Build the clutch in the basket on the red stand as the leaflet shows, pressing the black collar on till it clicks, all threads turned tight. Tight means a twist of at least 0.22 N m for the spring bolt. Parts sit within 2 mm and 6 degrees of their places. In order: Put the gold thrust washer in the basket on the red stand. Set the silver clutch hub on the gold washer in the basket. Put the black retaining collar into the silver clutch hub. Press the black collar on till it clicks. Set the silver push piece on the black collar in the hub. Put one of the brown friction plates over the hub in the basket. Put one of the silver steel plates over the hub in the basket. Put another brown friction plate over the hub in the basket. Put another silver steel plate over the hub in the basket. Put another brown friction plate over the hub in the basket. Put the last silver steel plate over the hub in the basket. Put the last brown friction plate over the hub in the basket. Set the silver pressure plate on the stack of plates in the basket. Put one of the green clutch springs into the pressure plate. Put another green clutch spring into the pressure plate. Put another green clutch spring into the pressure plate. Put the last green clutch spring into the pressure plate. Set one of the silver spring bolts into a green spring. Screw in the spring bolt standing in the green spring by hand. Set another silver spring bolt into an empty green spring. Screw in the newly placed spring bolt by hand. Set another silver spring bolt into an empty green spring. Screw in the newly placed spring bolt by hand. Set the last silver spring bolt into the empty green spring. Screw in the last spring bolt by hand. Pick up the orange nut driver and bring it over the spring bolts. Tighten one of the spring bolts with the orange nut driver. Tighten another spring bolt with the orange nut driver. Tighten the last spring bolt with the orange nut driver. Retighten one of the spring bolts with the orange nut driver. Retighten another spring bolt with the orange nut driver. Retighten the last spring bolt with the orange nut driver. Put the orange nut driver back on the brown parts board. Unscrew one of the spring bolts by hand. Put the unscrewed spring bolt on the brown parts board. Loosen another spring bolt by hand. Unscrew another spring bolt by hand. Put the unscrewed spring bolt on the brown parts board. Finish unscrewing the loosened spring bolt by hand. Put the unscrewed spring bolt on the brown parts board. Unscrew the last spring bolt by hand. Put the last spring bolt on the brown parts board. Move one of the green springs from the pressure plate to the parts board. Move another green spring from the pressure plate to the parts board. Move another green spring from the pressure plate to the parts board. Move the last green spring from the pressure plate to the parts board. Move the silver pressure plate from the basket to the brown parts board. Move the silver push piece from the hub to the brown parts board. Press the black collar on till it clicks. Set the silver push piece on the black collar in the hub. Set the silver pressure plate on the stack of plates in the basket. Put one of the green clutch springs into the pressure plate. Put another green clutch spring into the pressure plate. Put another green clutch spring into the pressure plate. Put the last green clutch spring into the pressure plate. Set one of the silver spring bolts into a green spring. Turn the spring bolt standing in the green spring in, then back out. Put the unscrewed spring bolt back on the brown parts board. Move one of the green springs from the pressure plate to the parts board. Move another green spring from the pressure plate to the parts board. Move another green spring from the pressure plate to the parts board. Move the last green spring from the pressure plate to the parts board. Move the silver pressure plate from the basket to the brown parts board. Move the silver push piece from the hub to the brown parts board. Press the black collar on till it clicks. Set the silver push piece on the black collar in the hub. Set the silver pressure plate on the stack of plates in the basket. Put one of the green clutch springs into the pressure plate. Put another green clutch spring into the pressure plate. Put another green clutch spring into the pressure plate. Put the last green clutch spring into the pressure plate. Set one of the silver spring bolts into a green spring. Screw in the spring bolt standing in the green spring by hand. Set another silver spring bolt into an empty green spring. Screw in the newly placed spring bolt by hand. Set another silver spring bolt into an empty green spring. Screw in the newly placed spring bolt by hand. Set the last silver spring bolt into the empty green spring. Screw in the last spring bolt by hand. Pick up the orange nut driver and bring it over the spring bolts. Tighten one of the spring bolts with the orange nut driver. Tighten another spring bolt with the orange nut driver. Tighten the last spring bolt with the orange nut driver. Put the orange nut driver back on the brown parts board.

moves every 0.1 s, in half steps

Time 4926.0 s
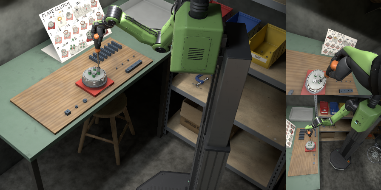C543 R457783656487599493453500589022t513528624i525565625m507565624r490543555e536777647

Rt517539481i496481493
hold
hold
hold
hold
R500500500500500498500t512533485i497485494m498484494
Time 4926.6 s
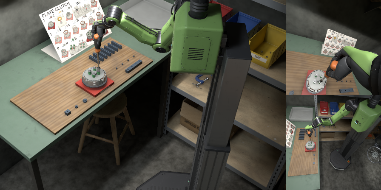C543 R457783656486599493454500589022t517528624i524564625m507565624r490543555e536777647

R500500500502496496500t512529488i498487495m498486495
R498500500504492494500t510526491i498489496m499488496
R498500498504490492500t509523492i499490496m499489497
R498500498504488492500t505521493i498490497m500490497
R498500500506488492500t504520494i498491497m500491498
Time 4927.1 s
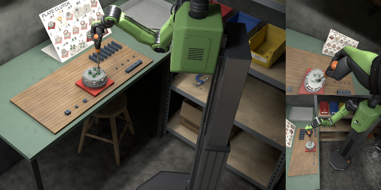C543 R457784656492600495447500585022t520528624i523565625m505565625r490543555e535777646

R498500500504490494500t504519495
R498500500504492494500t503518495i499491498m500492498
Rt502518495i499492498
Rt501518495
Rt500517495
hold
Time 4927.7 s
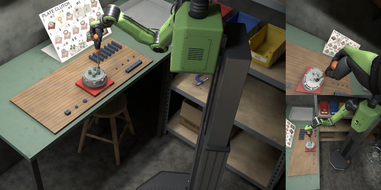C543 R456783656497600498442500581022t520528625i523566625m506565625r490543555e534777646

hold
R500498500t499517495i500492498m500493498
hold
R500496498
Rt498516495
hold
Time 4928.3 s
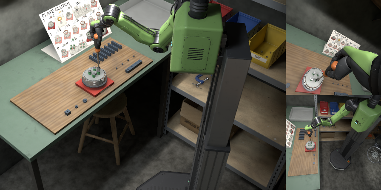C543 R457783656497600498442500581022t519528625i524565625m506565625r490543555e534776646

Rt498516495
Ri499493498
Rt498517495
hold
hold
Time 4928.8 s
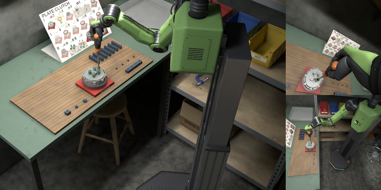C543 R457783656497600498442500581023t517528624i524565625m506566626r490543555e534776646

R498498498
R498496498
R500496498
hold
hold
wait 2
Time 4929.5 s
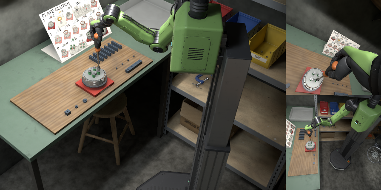C543 R457782656497600498442500581023t516528624i524565625m506566626r490543555e533776646

R500496498t498516495
R500492498
R498490498
R498492498
R500494498t501516496i499494498m499490496
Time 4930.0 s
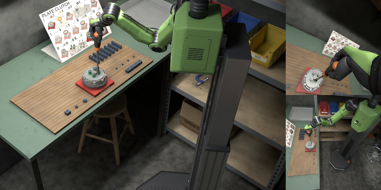C543 R456781656497600498442500581023t514528624i524565625m506566626r490543555e532776646

hold
hold
hold
hold
R494498498502494498500
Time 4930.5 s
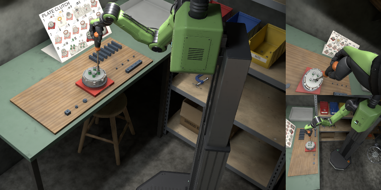C543 R456781656497600498442500581023t515527624i524565625m505566626r490543555e532776646

R488498497502490498500
R480496495504486498500
R476496493504484498500
R474496493504482498500
R474498493504482498500
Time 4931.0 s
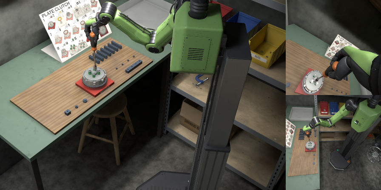C543 R451780655499600501431499573023t515527624i524565625m505566626r490543555e528776644

R474498493504482498500
R474500493504482498500
R472502494504482498500
R472502494504482498500
R476500493504486498500
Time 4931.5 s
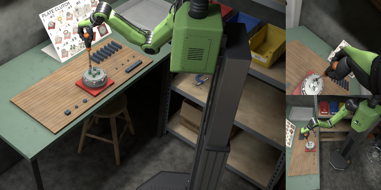C543 R444781654502600505421498561023t515527624i524565625m505566626r490543555e523775641

R482502495504488498500
R490500497
hold
hold
hold
R500500500500500500500
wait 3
R502500500
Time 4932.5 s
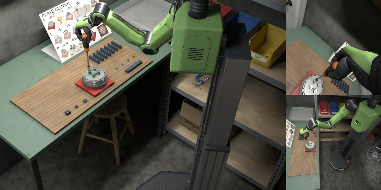C543 R442781654502600506418498558023t515527624i524565625m505566626r490543555e522775640

R504502502500502500500
R504506502
R502506500
R500504500
hold
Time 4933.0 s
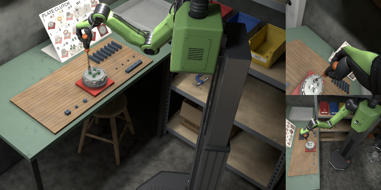C543 R442782654502600506419498558023t515527624i524565625m505566626r490543555e523775640

hold
Rt499516495m501491496
hold
hold
hold
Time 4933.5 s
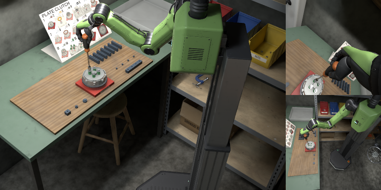C543 R442782654502600506419498558023t514528624i524564625m507566625r490543555e523775640

R502502498
R502504498500498500500
Rt501516496
R500502498
hold
hold
